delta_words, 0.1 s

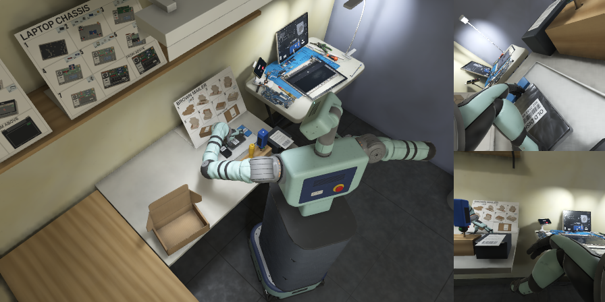R 532 1497 1150, -73 67 -10, -34 -23 91, 54, tips 13 6 105, 18 73 105, 4 73 105. L 58 1588 1229, 1 100 1, -73 2 -68, 81, tips 13 25 95, 18 -103 95, 3 -104 96. Base. Camera 1597, 1 81 59, 100 -1 0

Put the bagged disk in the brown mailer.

R right 0 open 1t500500500i500500500m499500500 L right 1 down 3 tipaway 0t500499500i500500500m500500500 B500500500
